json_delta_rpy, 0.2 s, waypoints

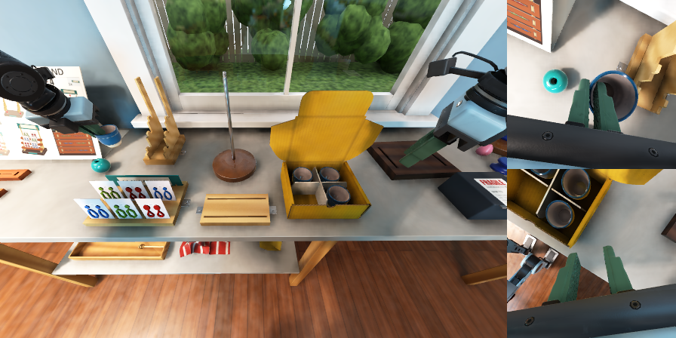R 488 -322 194, 17 17 -97, 72 -70 0, 30. L 643 454 145, 47 11 -88, 22 -98 -1, 7. Base. Head 0 46. Camera 227 0 422, 70 0 -72, 0 -100 0

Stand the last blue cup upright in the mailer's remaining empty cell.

{"right": {"position": {"x": 0.1, "y": -0.3, "z": -0.7}}, "left": {"position": {"x": -31.0, "y": -45.5, "z": 15.1}, "rotation": {"roll": -0.5, "pitch": 0.5, "yaw": -4.5}, "grip": 0.00}, "base": {"forward": -0.1, "left": 0.1, "turn_left": 0.0}}
